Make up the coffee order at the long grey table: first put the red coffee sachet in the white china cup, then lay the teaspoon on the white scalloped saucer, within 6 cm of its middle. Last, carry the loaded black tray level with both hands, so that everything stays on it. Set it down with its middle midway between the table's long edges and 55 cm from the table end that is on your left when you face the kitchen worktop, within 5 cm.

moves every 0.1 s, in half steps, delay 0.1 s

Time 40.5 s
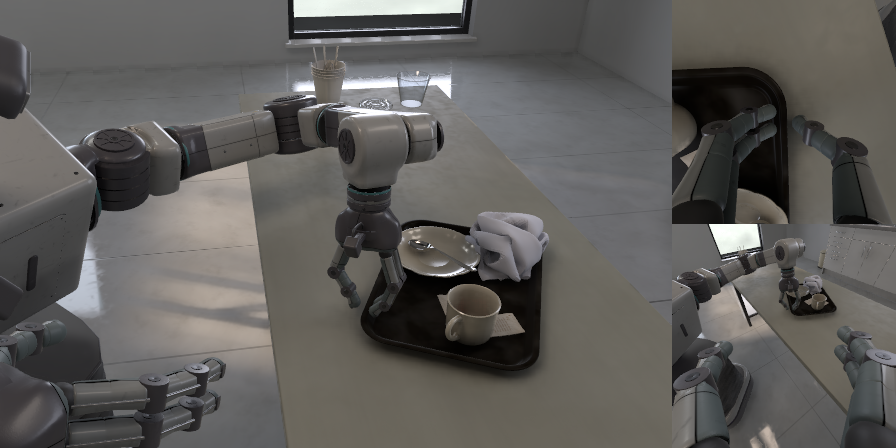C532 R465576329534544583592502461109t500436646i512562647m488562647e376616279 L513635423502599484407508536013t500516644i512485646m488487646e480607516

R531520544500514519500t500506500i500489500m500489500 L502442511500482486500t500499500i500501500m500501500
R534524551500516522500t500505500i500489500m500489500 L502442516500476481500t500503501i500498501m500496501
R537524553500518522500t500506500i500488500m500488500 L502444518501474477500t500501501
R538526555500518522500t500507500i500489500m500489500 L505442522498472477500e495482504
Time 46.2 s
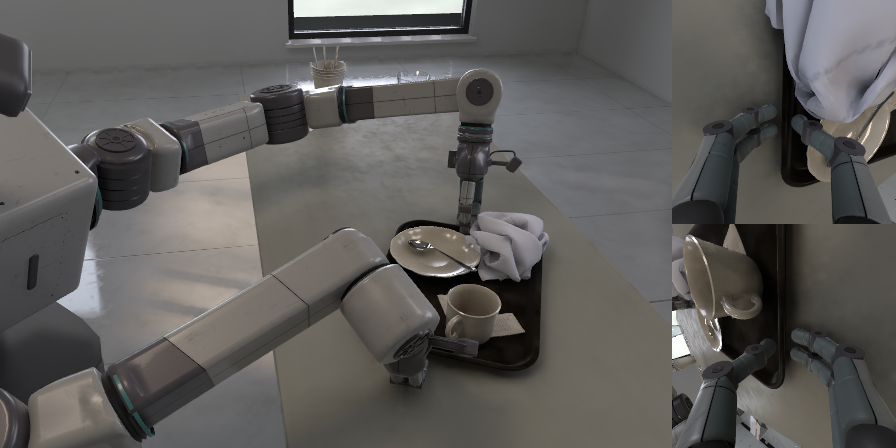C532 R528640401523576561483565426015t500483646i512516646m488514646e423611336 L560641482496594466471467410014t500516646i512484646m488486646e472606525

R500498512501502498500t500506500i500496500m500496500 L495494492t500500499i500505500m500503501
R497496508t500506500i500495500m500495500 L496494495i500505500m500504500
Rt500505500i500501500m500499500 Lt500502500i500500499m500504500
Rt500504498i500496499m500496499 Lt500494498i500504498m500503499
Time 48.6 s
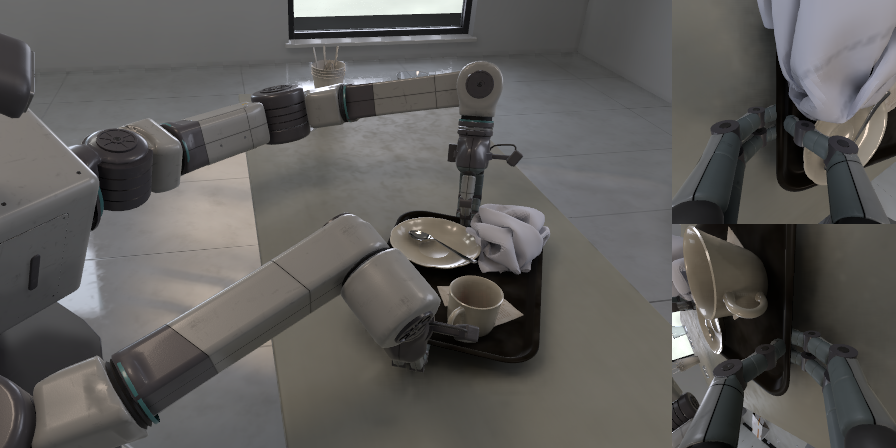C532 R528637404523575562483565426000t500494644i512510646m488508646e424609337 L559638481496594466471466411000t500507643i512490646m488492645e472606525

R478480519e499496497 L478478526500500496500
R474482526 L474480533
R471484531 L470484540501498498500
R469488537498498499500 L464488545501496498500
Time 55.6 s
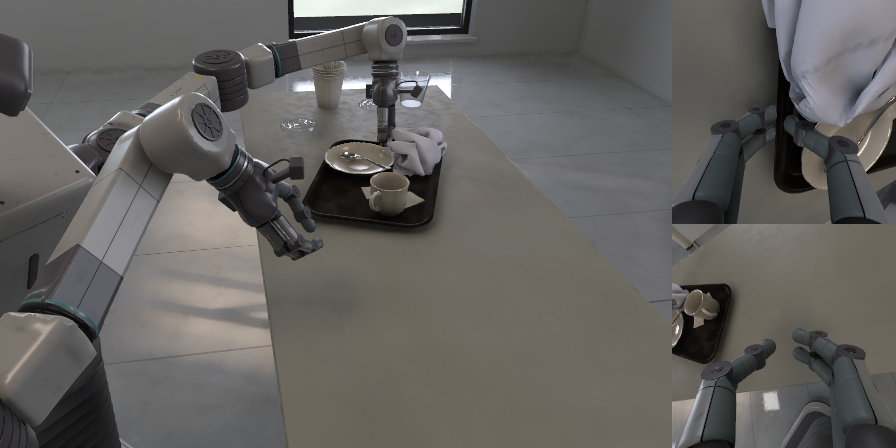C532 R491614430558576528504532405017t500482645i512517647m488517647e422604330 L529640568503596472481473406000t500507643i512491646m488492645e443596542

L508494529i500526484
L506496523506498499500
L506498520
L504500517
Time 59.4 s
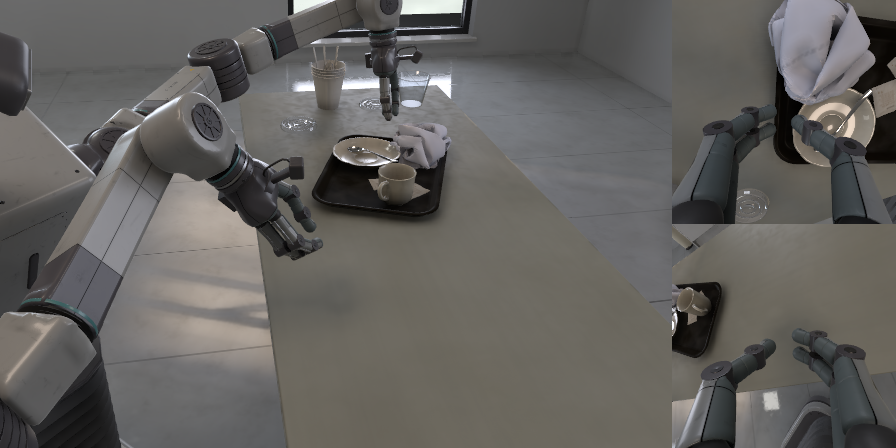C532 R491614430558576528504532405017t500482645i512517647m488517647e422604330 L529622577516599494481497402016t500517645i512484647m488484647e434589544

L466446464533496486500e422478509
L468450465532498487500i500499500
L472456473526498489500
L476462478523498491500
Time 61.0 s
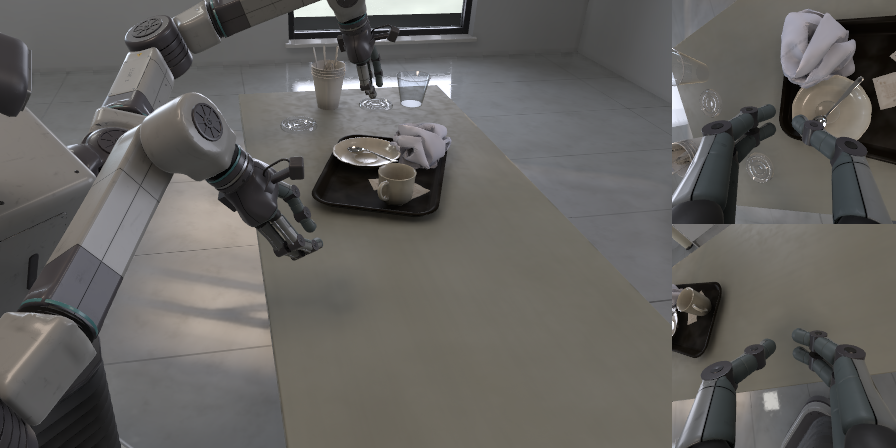C532 R491614430558576528504532405017t500482645i512517647m488517647e422604331 L520607568529591529487534407017t500518645i512483647m488484647e413582545

done
